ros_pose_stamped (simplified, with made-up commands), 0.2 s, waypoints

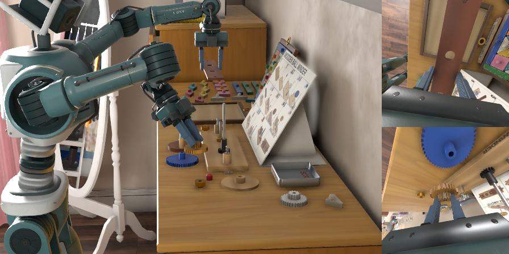R 437 -60 1117, 52 -40 -76, 61 79 0, 25. L 524 417 1231, -1 0 -100, 100 0 -1, 51. Base. Camera 333 -1754 1660, 5 96 -28, 100 -6 -1
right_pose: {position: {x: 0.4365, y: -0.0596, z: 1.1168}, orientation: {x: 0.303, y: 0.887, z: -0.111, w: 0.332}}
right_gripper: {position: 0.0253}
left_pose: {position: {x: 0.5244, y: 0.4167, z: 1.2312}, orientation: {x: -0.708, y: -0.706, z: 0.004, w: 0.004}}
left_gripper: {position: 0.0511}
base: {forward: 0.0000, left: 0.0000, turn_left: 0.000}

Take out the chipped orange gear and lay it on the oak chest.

right_pose: {position: {x: 0.4153, y: -0.0949, z: 1.0885}, orientation: {x: 0.377, y: 0.858, z: -0.141, w: 0.318}}
right_gripper: {position: 0.0008}
left_pose: {position: {x: 0.5243, y: 0.4169, z: 1.2312}, orientation: {x: -0.709, y: -0.705, z: -0.002, w: 0.002}}
left_gripper: {position: 0.0415}
base: {forward: 0.0003, left: -0.0006, turn_left: 0.000}
